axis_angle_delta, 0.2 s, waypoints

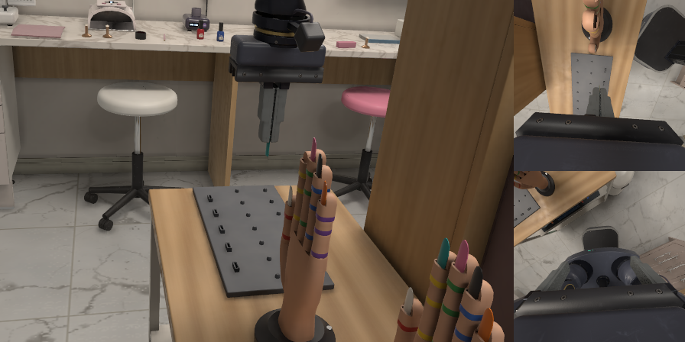R 287 -2 443, 0 0 -100, 0 -100 0, 110. L 465 375 231, 0 0 -100, -91 -41 0, 1. Camera 552 -333 493, -12 90 -41, 98 18 9

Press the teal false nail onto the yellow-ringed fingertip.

right position: 0.0 0.0 0.0; rotation: 0.86 -0.50 -0.03 0.1
left position: 2.1 -3.5 3.4; rotation: -0.71 0.59 -0.39 0.2; gripper: 0.0
